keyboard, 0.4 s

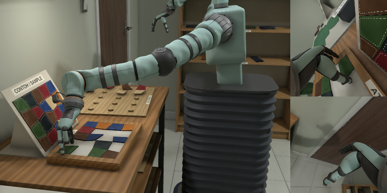R 86 211 1930, 0 100 0, -81 0 58, 81, tips 13 -10 103, 18 89 104, 3 90 105. L -237 449 913, 5 100 -4, 13 4 99, 47, tips 13 1 105, 13 -80 106, 5 -37 58. Base. Camera 486, 0 30 95, 100 0 0

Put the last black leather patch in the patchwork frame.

L> a2 r19 w24 e3 x1 middle 0 0 2
